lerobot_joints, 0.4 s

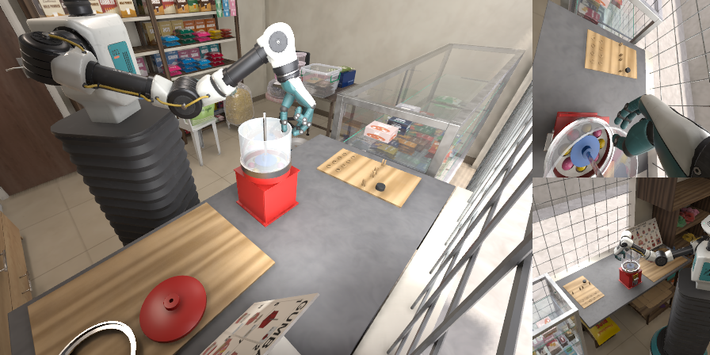R joints 63 -17 60 -16 -105 -16, 616 -108 273, -27 -29 -92, 89 28 -35, 16, tips 14 31 124, 23 62 125, 6 62 126, -10 41 62, -22 40 56. Torso joints 432. Base. Camera 664 -738 584, -15 78 -61, 99 17 -3
{"j1.pos": 62.8, "j2.pos": -16.9, "j3.pos": 59.9, "j4.pos": -16.1, "j5.pos": -104.8, "j6.pos": -15.8, "grip.pos": 16, "thumb_x.pos": 14.4, "thumb_y.pos": 31.4, "thumb_z.pos": 123.8, "index_x.pos": 23.4, "index_y.pos": 62.5, "index_z.pos": 125.5, "middle_x.pos": 5.8, "middle_y.pos": 61.9, "middle_z.pos": 125.5, "ring_x.pos": -9.6, "ring_y.pos": 40.8, "ring_z.pos": 61.9, "little_x.pos": -21.6, "little_y.pos": 39.7, "little_z.pos": 55.6, "t1.pos": 431.8, "forward.pos": 0.0, "left.pos": 0.0, "turn_left.pos": 0.0}

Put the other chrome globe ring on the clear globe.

{"j1.pos": 63.3, "j2.pos": -16.9, "j3.pos": 59.8, "j4.pos": -16.0, "j5.pos": -105.3, "j6.pos": -15.8, "grip.pos": 16, "thumb_x.pos": 15.4, "thumb_y.pos": 31.9, "thumb_z.pos": 124.1, "index_x.pos": 23.5, "index_y.pos": 61.5, "index_z.pos": 125.4, "middle_x.pos": 5.8, "middle_y.pos": 62.4, "middle_z.pos": 124.9, "ring_x.pos": -9.9, "ring_y.pos": 40.2, "ring_z.pos": 65.5, "little_x.pos": -21.6, "little_y.pos": 39.8, "little_z.pos": 58.2, "t1.pos": 431.8, "forward.pos": 0.1, "left.pos": 0.0, "turn_left.pos": 0.0}
